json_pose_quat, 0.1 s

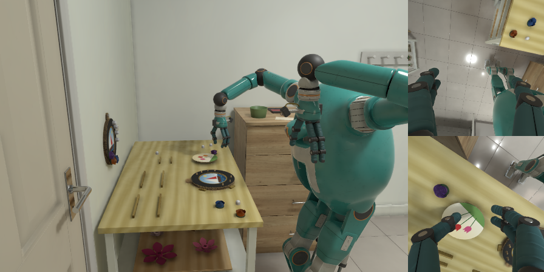R 357 -449 96, 0 -1 -100, -43 90 0, 53, tips 0 -36 145, 12 35 147, -12 35 146. L 307 321 314, -1 0 -100, 0 -100 0, 126, tips 0 75 145, 12 -74 147, -12 -74 147. Base. Camera 786 1139 619, -20 -94 -28, -98 21 0
{"right": {"position": [0.357, -0.449, 0.096], "rotation": [0.001, 0.219, -0.976, 0.003], "gripper": 0.053, "thumb": [0.000, -0.036, 0.145], "index": [0.012, 0.035, 0.147], "middle": [-0.012, 0.035, 0.146]}, "left": {"position": [0.307, 0.321, 0.314], "rotation": [0.000, -1.000, -0.002, 0.005], "gripper": 0.126, "thumb": [0.000, 0.075, 0.145], "index": [0.012, -0.074, 0.147], "middle": [-0.012, -0.074, 0.147]}, "base": [0.000, 0.000, 0.000]}

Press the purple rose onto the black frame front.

{"right": {"position": [0.360, -0.492, 0.081], "gripper": 0.054, "thumb": [0.000, -0.036, 0.146], "index": [0.012, 0.035, 0.146]}}
